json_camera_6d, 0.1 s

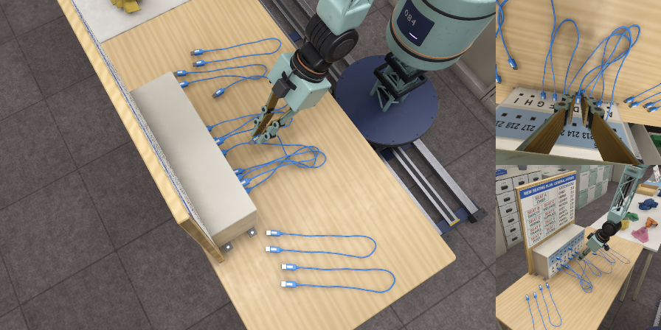R 38 -88 1043, -41 55 73, 54 79 -30, 15. Camera 1093, -2 -33 -94
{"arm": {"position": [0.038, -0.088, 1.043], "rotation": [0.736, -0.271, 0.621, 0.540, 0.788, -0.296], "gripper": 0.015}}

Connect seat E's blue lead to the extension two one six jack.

{"arm": {"position": [0.044, -0.114, 1.014], "rotation": [0.743, -0.276, 0.609, 0.533, 0.794, -0.290], "gripper": 0.000}}
